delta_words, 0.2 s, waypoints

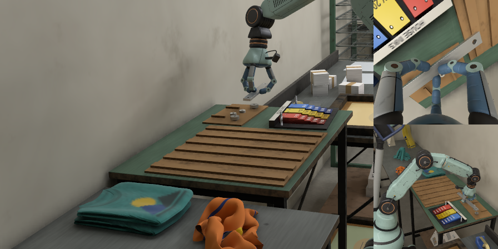R 194 475 2012, -13 96 -26, -98 -16 -8, 19, tips 0 -21 132, 11 7 129, -15 11 132. Base. Camera 559, -2 27 96, 100 7 0

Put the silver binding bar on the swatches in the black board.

R right 54 near 28 ccw 2 tipright 1 close 16t500506497i500500500m506493496 B500500500
